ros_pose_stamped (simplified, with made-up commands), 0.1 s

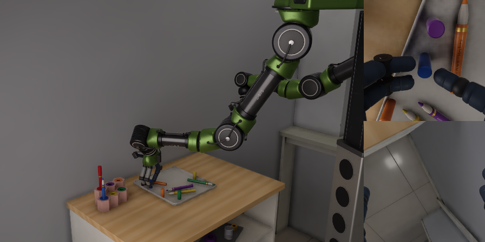R 640 131 150, 28 15 -95, 95 10 30, 126, tips 0 -75 146, 12 73 147, -12 73 147. L 430 603 26, 1 0 -100, 71 -71 0, 19, tips 0 18 129, 12 -17 131, -12 -18 131. Base. Camera -1053 940 781, 91 -28 -31, -30 -96 1
right_pose: {position: {x: 0.6396, y: 0.1312, z: 0.1501}, orientation: {x: 0.653, y: 0.741, z: 0.150, w: 0.056}}
right_gripper: {position: 0.1261}
right_thumb: {thumb_x: 0.0000, thumb_y: -0.0749, thumb_z: 0.1456}
right_index: {index_x: 0.0115, index_y: 0.0734, index_z: 0.1471}
right_middle: {middle_x: -0.0115, middle_y: 0.0734, middle_z: 0.1471}
left_pose: {position: {x: 0.4304, y: 0.6029, z: 0.0257}, orientation: {x: 0.923, y: 0.384, z: 0.002, w: 0.001}}
left_gripper: {position: 0.0187}
left_thumb: {thumb_x: 0.0000, thumb_y: 0.0184, thumb_z: 0.1292}
left_index: {index_x: 0.0115, index_y: -0.0173, index_z: 0.1308}
left_middle: {middle_x: -0.0115, middle_y: -0.0176, middle_z: 0.1305}
base: {forward: 0.0000, left: 0.0000, turn_left: 0.000}

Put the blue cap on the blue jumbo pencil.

right_pose: {position: {x: 0.6396, y: 0.1312, z: 0.1500}, orientation: {x: 0.653, y: 0.741, z: 0.150, w: 0.056}}
right_thumb: {thumb_x: 0.0000, thumb_y: -0.0747, thumb_z: 0.1458}
right_index: {index_x: 0.0115, index_y: 0.0733, index_z: 0.1469}
right_middle: {middle_x: -0.0115, middle_y: 0.0733, middle_z: 0.1469}
left_pose: {position: {x: 0.4304, y: 0.6027, z: 0.0239}, orientation: {x: 0.923, y: 0.384, z: 0.003, w: 0.001}}
left_gripper: {position: 0.0175}
left_thumb: {thumb_x: 0.0000, thumb_y: 0.0164, thumb_z: 0.1292}
left_index: {index_x: 0.0115, index_y: -0.0153, index_z: 0.1308}
left_middle: {middle_x: -0.0115, middle_y: -0.0156, middle_z: 0.1305}
base: {forward: 0.0000, left: 0.0001, turn_left: 0.000}
